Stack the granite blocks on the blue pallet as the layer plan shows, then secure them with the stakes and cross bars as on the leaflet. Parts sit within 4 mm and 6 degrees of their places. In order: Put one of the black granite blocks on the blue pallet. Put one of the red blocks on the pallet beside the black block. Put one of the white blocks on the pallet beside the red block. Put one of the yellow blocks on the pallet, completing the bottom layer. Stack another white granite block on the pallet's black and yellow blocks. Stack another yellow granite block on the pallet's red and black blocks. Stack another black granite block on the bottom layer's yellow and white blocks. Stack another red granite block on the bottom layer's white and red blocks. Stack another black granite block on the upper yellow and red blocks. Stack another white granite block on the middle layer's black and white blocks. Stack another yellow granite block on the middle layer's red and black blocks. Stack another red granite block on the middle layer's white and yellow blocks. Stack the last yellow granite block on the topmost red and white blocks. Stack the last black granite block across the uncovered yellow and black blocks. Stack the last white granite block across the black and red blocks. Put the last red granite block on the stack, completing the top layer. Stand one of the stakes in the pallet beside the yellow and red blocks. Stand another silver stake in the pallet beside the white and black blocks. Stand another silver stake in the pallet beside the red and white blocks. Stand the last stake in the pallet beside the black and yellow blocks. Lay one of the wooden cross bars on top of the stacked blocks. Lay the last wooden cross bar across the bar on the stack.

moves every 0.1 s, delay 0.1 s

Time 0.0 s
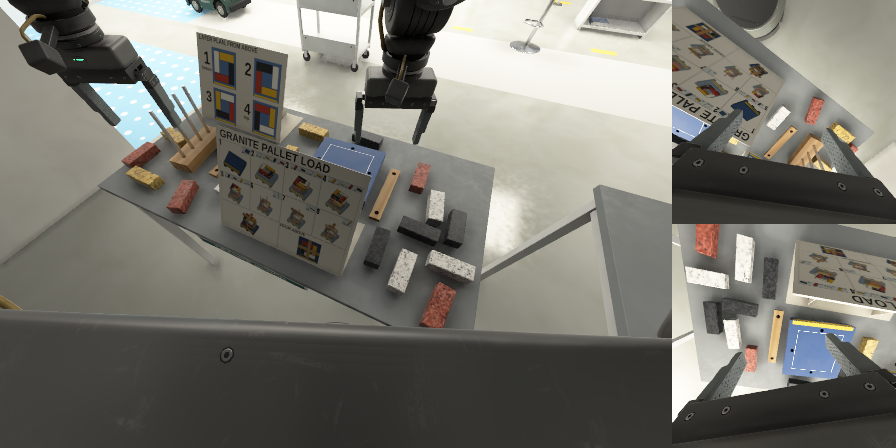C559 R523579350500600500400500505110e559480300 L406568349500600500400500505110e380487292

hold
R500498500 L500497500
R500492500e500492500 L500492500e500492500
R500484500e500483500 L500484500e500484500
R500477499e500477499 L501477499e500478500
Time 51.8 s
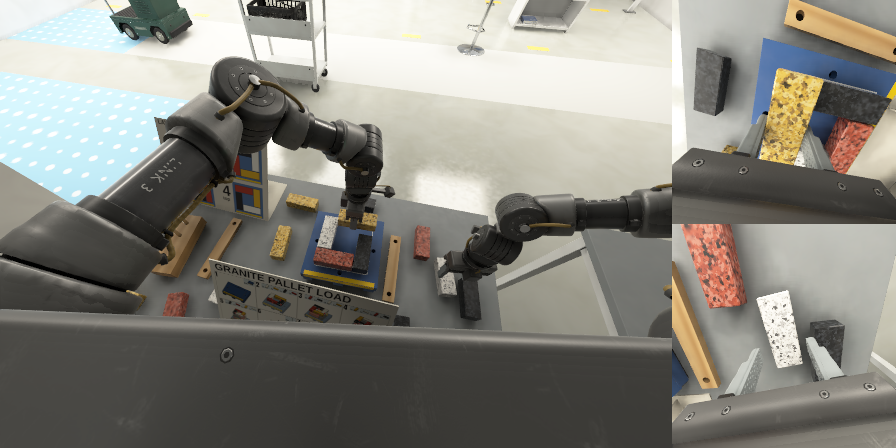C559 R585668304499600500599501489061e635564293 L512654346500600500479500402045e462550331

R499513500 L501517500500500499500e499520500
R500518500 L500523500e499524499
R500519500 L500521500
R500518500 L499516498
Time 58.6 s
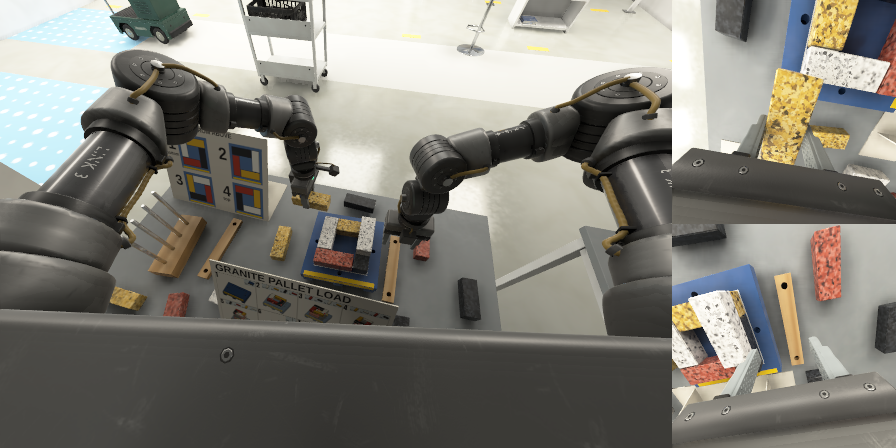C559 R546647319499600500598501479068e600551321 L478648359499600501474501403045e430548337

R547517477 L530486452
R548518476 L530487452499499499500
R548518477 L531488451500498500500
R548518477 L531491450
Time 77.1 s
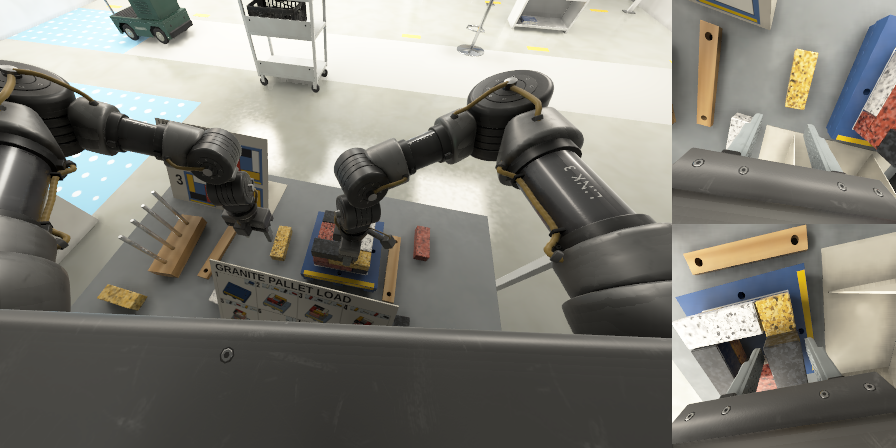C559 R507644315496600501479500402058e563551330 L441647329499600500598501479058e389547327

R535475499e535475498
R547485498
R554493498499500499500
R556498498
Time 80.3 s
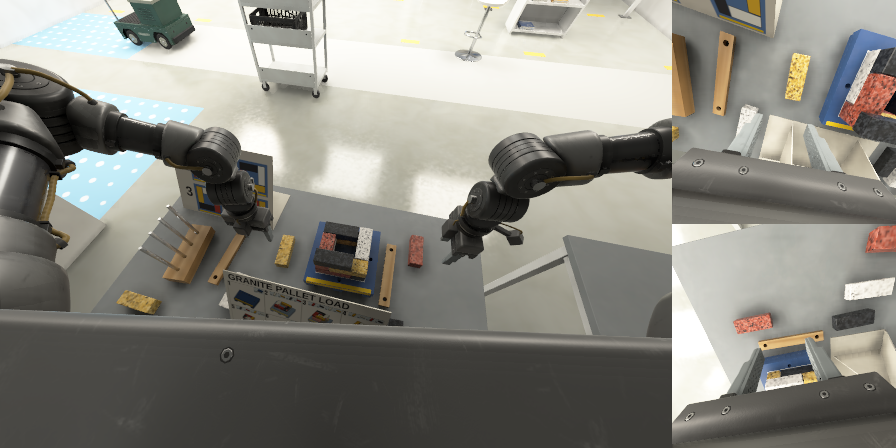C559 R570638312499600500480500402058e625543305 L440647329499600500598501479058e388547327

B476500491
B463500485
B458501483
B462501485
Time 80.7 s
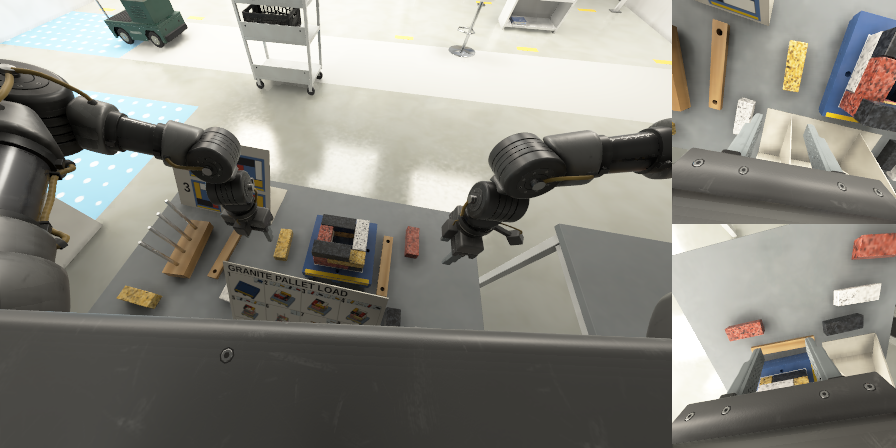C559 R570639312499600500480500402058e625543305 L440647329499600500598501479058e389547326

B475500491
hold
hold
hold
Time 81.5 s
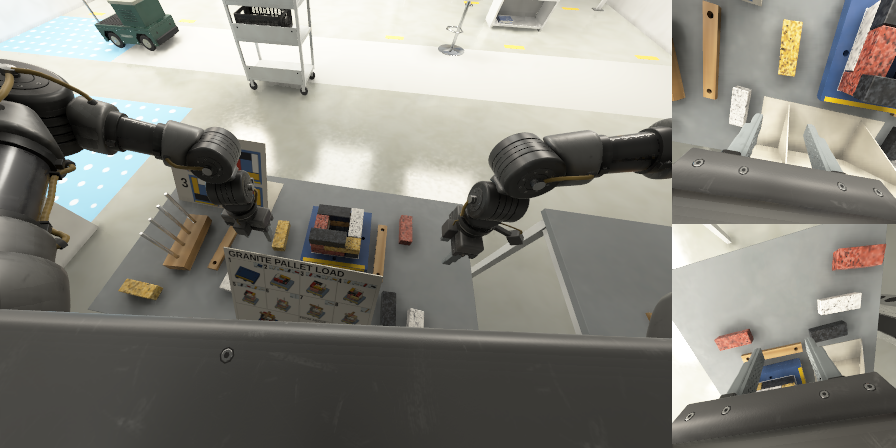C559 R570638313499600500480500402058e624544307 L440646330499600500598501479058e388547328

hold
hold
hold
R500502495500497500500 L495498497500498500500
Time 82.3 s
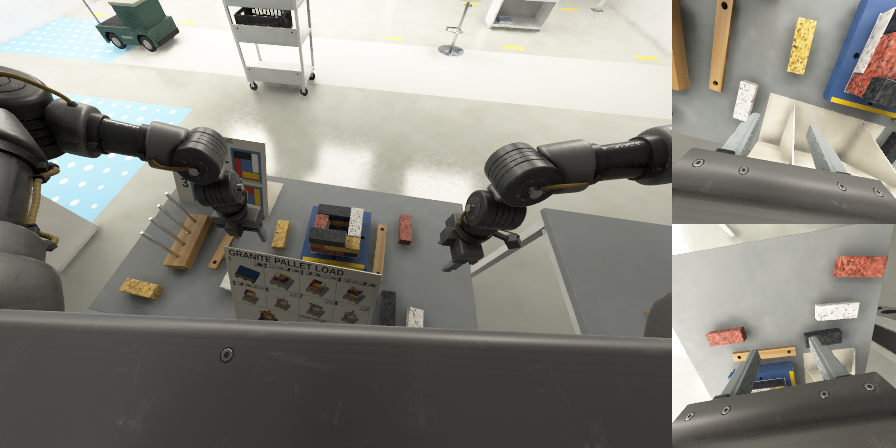C559 R568643308499600500497500400068e624548306 L431645327499600500600501492068e379546321

R495517482500481499500 L454494489500482500500
R496517481500481500500 L453497488501481500500e459497464
R496518482500481500500 L454502488500481500500e461499462
R496519482500481499500 L454510488500481500500
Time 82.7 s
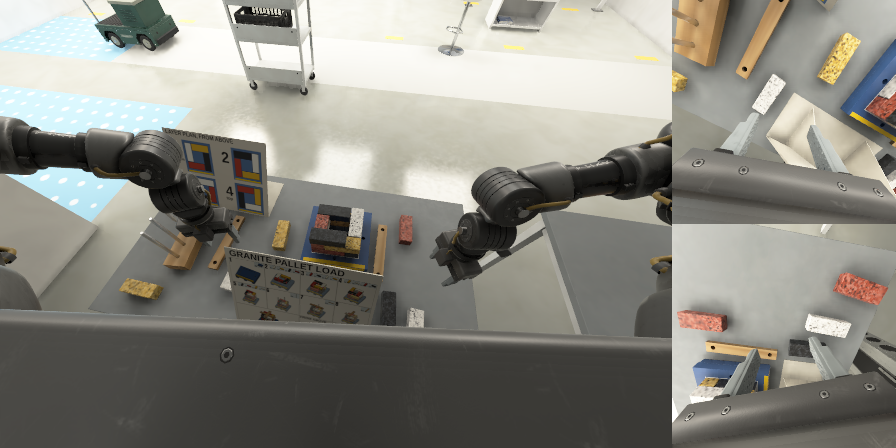C559 R567651301499600500525500403068e622556308 L412645323500600500598500520068e361546307

R496519483500481499500 L454519490500482500500
R496519484500481500500 L453524490500482500500
R495519483500481500500 L454524489500481500500e476518460
R496520482500481500500 L453524488500481500500
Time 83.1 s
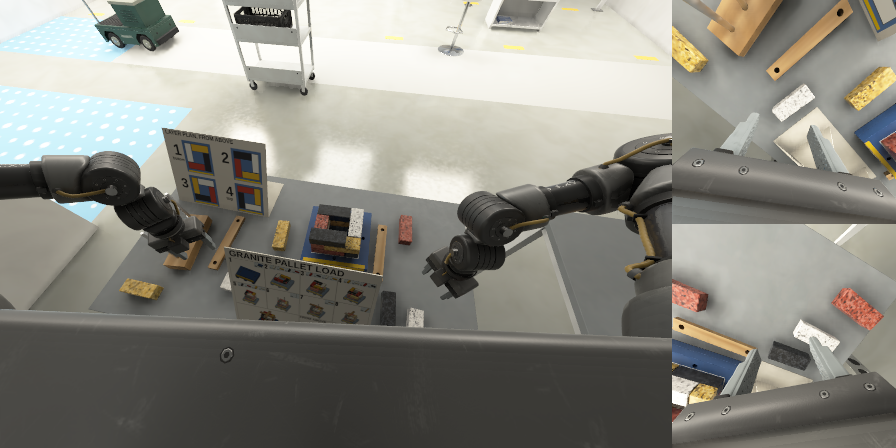C559 R565659293500600500551500414068e618565309 L392654318500600500589500546068e349552289

R497521481500481500500e494522500 L453524488500481500500
R496521482500481500500 L453523489501481501500
R496521483500481500500 L454523489501481501500
R496522483500481500500 L453524489500481500500
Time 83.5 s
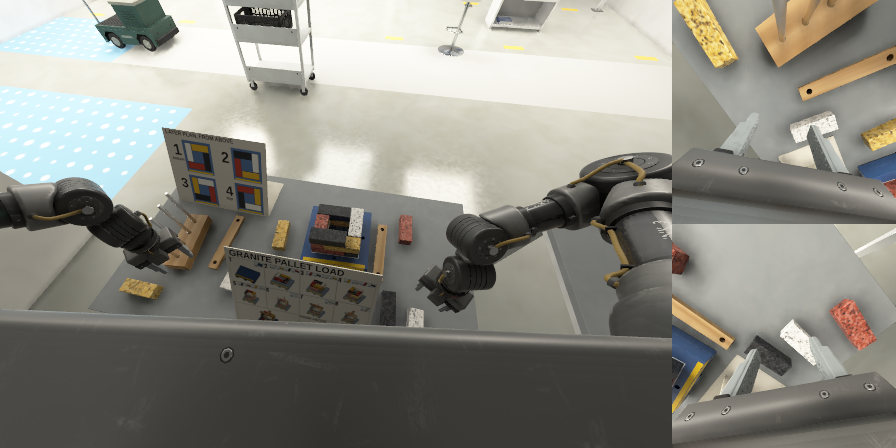C559 R563668286500600500573500432068e615575309 L372664314500600500573500569068e343556276

R496523483500481501500 L454524489500481500500
R496523483500481501500 L454524489500481500500
R497523483500481500500 L455523489500482500500
R496523482500481500500 L459520490501484501500
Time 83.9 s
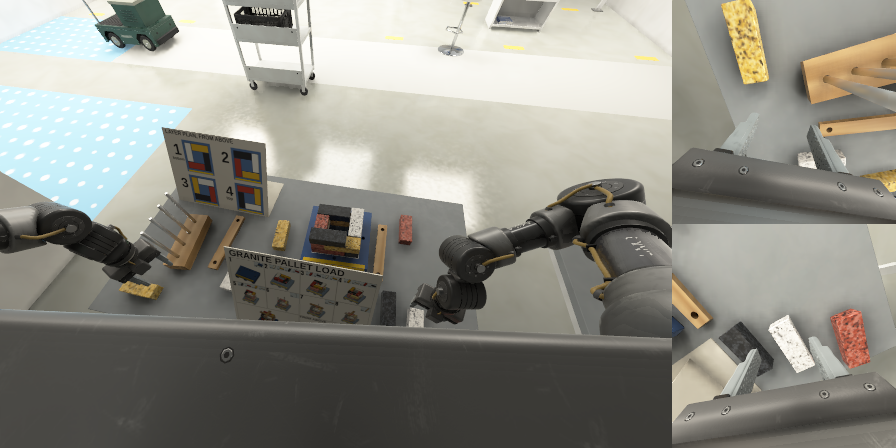C559 R561678279500600500589500455068e614586305 L352674309501600499551500586068e341558270

R496522483500482500500 L465517492501486501500
R497517487501486500500 L475513494500489500500
R498511491501491500500 L484508496500493500500
R500506496500495500500 L492504498
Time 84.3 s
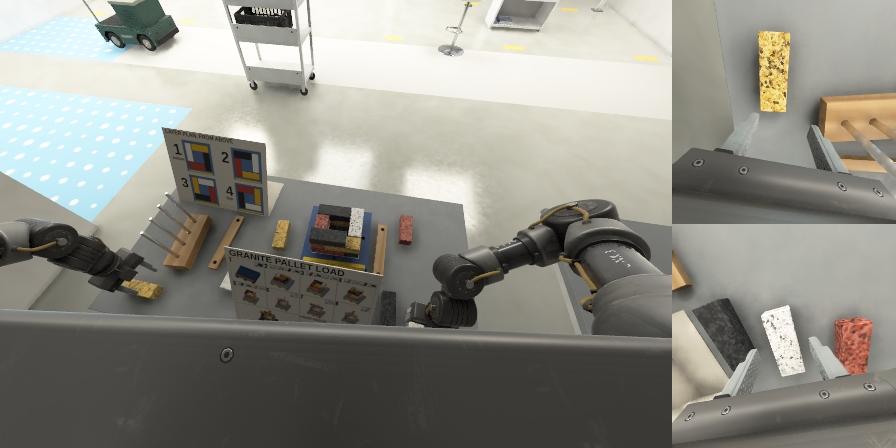C559 R560685273500600500597500474068e613594301 L341680307500600500537500593068e341561269

R500502499 L497501499
hold
hold
R500508500500501501500
R499518501e506508490
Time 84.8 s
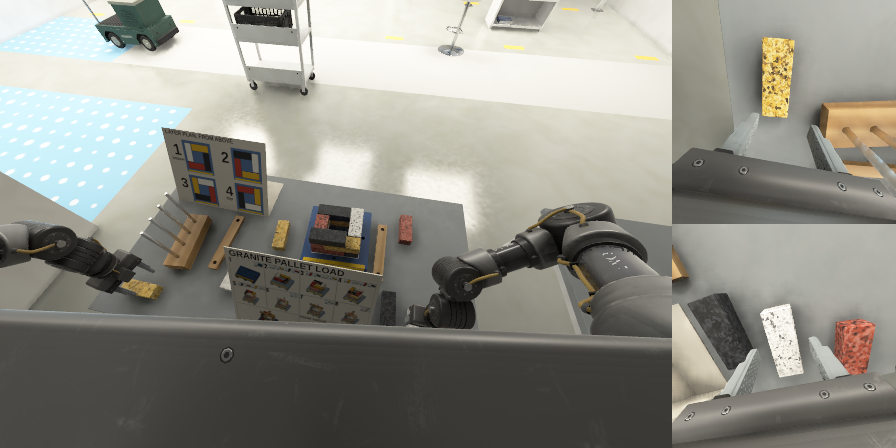C559 R559686273500600500597500476068e613595300 L340680306500600500536500593068e341561269

R500525501e504511489
R500525500
R500520500
R500514500
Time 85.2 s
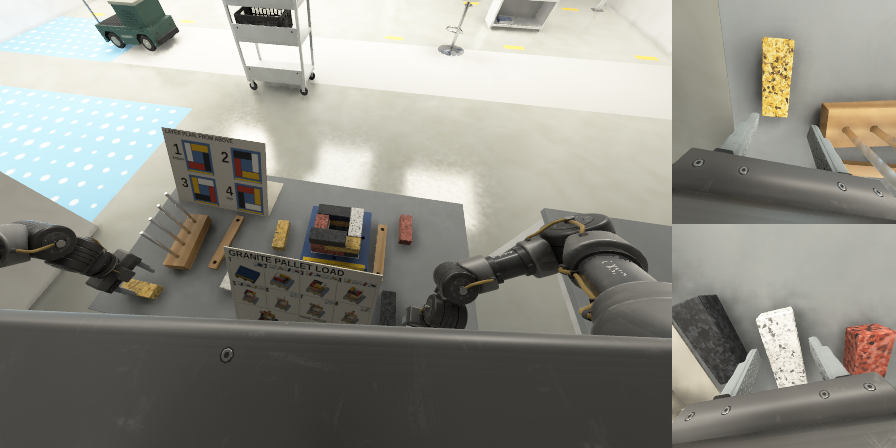C559 R559696273500600500597500475068e614599295 L340680306500600500536500593068e341561269

hold
R500502500
hold
R500500500500500500460
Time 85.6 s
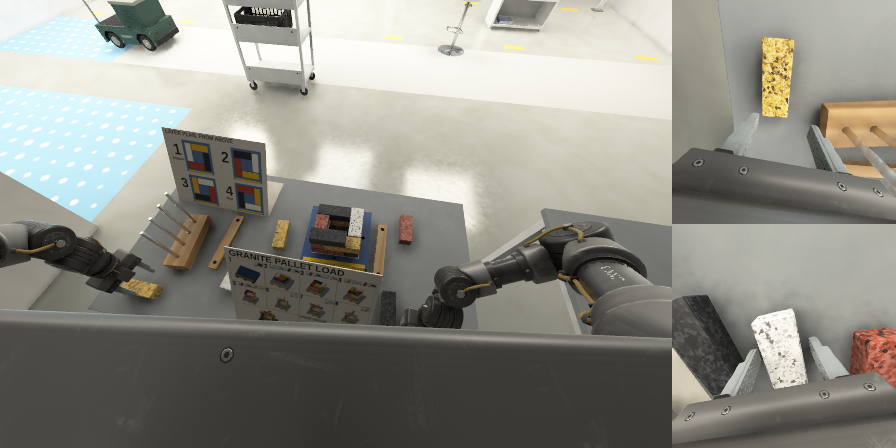C559 R559698273500600500597500475068e615600294 L340680306500600500536500593068e341561269

R500499500500500500460
R500499500500500500460
R500500500500500500460
R500500500500500500460
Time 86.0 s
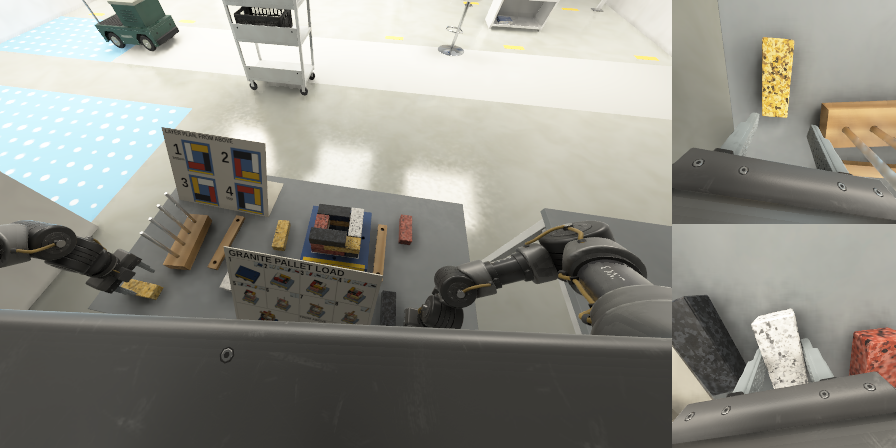C559 R559698273500600500597500475045e615600294 L340680306500600500536500593068e341561269

R500500500500500500490
R500499500500500500490 L500500500500499500500
R499494501500499500490 L496501499500498500500
R498486504500498500500 L490504498500496500500
R493475511500495500500 L482508496500492500500
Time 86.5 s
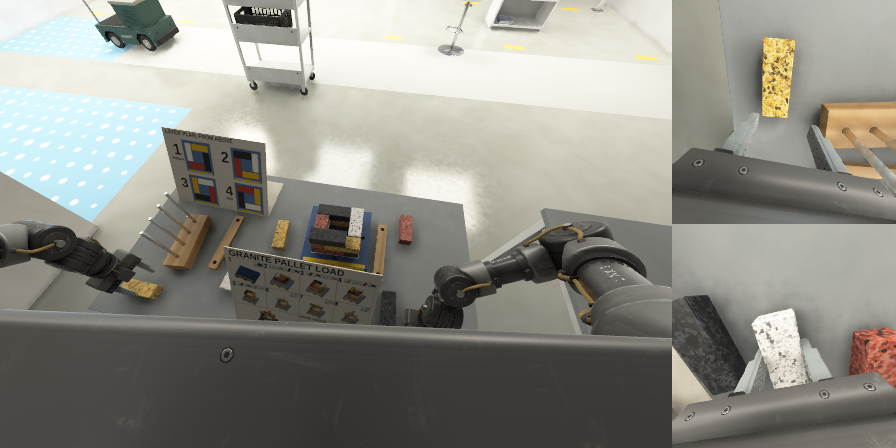C559 R559697273500600500597500476045e614599296 L339680306500600500534500594068e341561269

R488465519500491500500 L477512495500490500500
R485462528500486500500 L480512496500492500500
R482464533500483500500e476467535 L486509497500495500500
R481470537500482500500e476468531 L493504499
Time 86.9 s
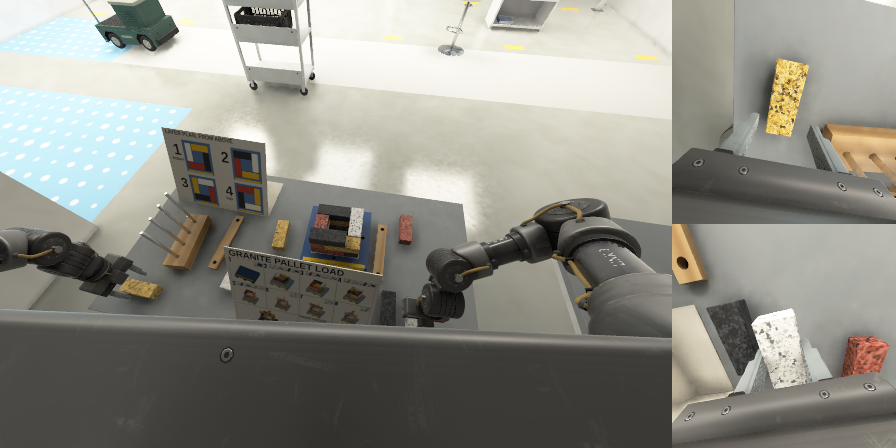C559 R554683282499600500600501491045e607588308 L331685305500600500523500597068e342564270

R482476539500482500500e479471524 L498501499500499501500
R482479539500481500500e482473520
R482479540500481500500e483473518
R482479540500481500500e484475515
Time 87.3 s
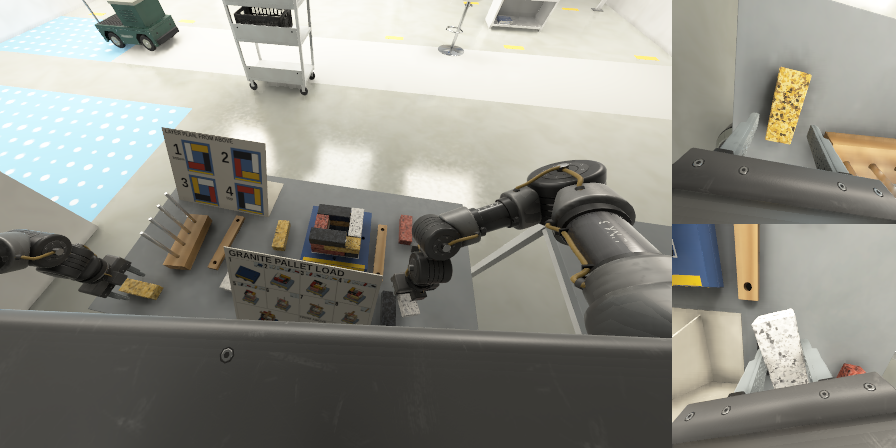C559 R546674299499600500598501519045e599577318 L330685304500600500522500598068e342564270

R482478540500481500500e484476513
R481478540500481500500e483475513
R481479539500481500500e482476512
R482480539501481500500e482479510 L500499500
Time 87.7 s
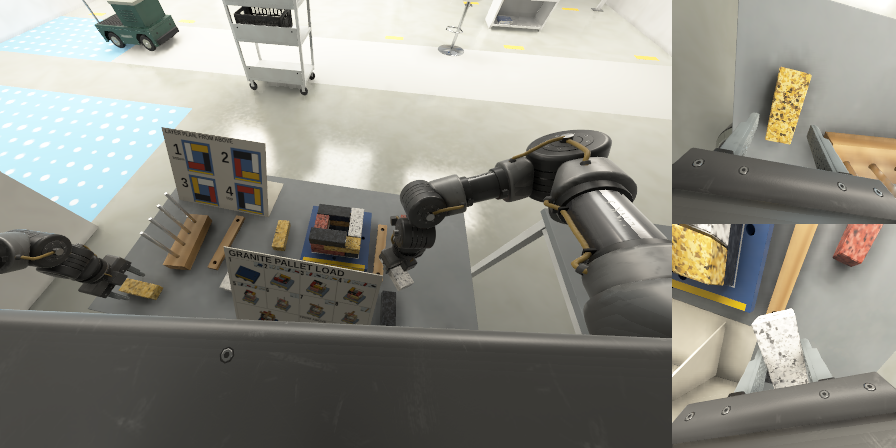C559 R539665316500600499589500545045e592567323 L330686304499600500522500598068e342564270

R481482539501481500500e480479510
R480488538500481500500
R480493538500481500500
R479496538501482501500
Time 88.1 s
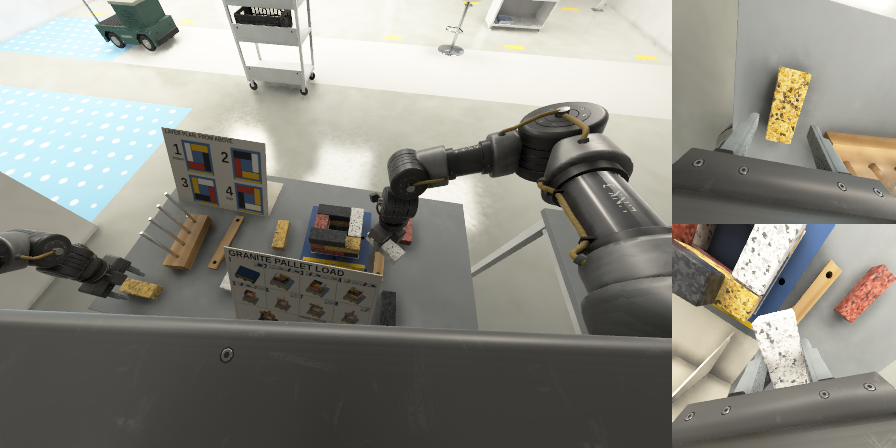C559 R531659332500600499573500569045e582560327 L330685304499600500522500598068e342564270

R478498537501482500500
R477499536500481500500
R475498536500481500500
R474498535501481500500
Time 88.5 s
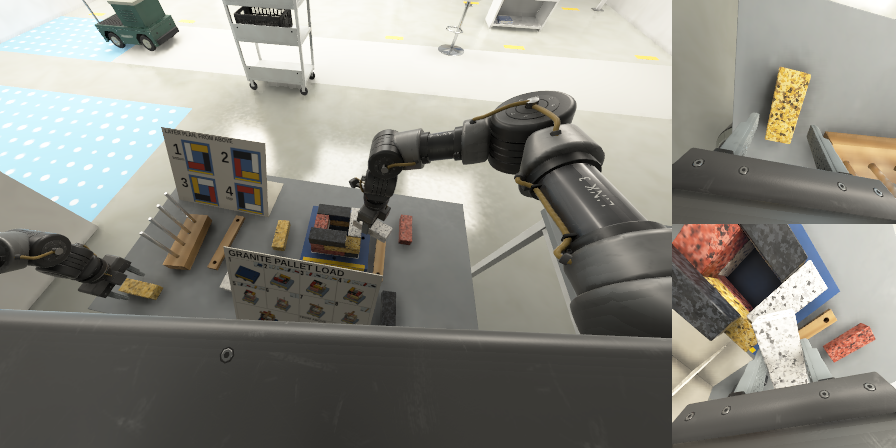C559 R521659348500600499551501586045e568559329 L330685304499600500522500598068e342564270

R473498533501481500500
R473499530501482500500
R476499527501484500500
R481500520501487500500
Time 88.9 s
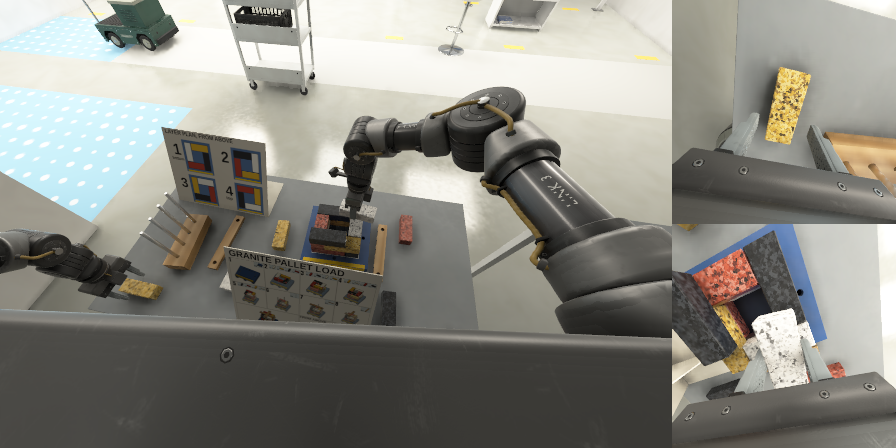C559 R510660362500600499526501596045e550559329 L330685304499600500522500598068e342564270

R488499512500492500500
R495499505
R500498502501499499500
hold
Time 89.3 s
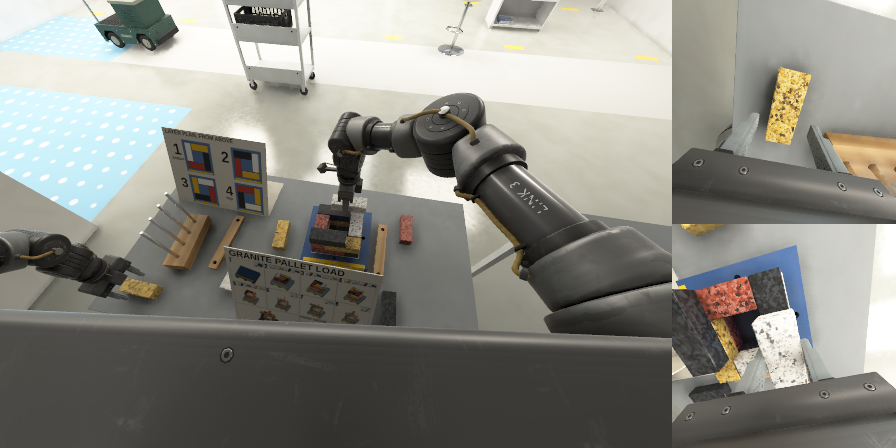C559 R506660367500600499517501599045e544560328 L330685304500600500522500598068e342564270

R500498499500500500500
hold
hold
hold
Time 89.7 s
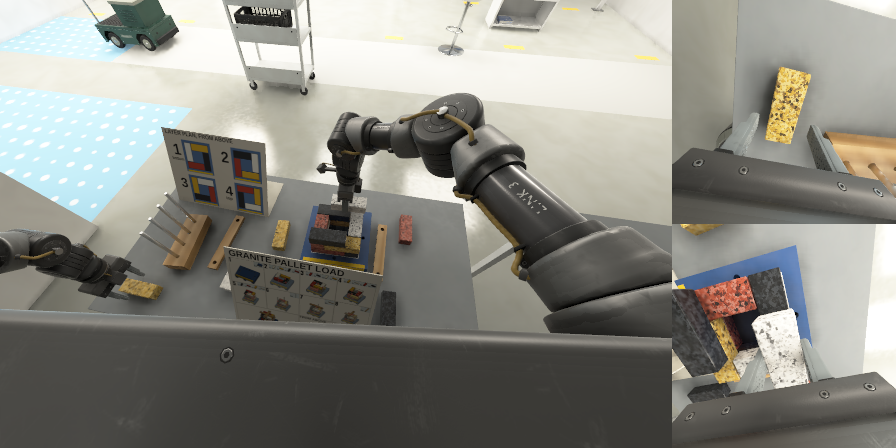C559 R506660367500600500516500599045e543560328 L330685304499600500522500598068e342564270

hold
R501498499
hold
R501497499
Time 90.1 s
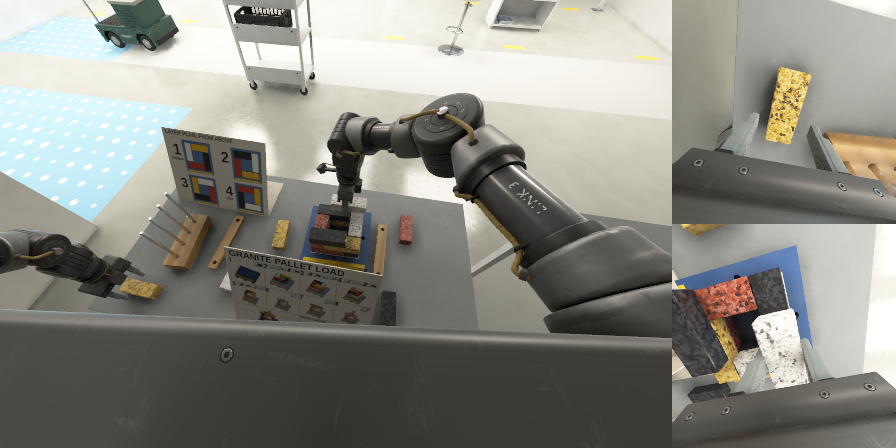C559 R506660367500600500516500599045e543560328 L330685304499600500522500598068e342564270

hold
hold
hold
R500506500 L500509499
R500513500500499500500 L500518499501501499500
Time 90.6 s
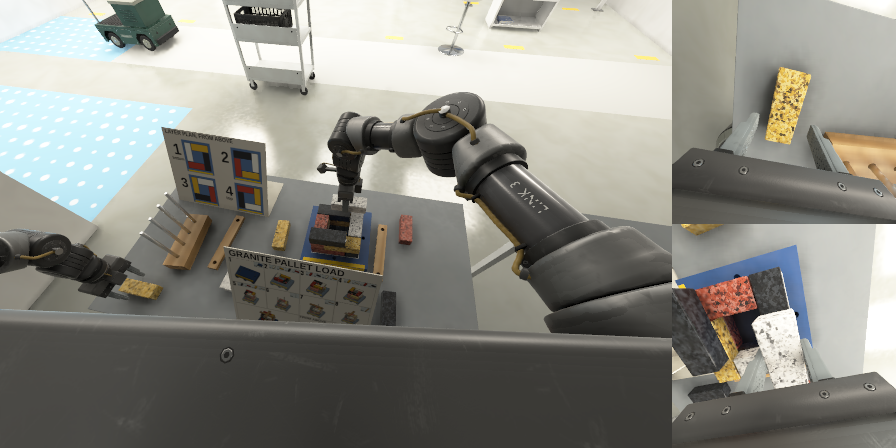C559 R506660367500600500516500599045e543561328 L330686304499600500522500598068e342565271

R498515499 L500525499
R497511498 L499526500
R497506497 L500521500
R498503498 L500513499
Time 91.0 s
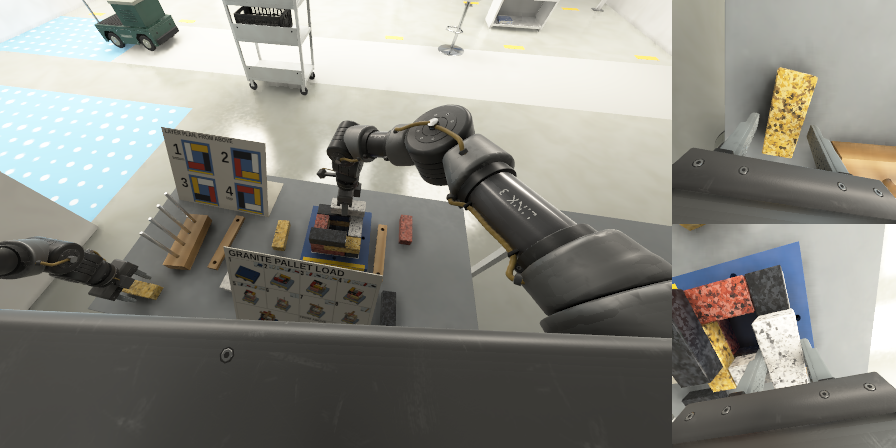C559 R505666366500600499515501599045e541565326 L330696304501600500523500597068e346573275

L501506499
hold
hold
R501501499500500500513 L500499500500500500460
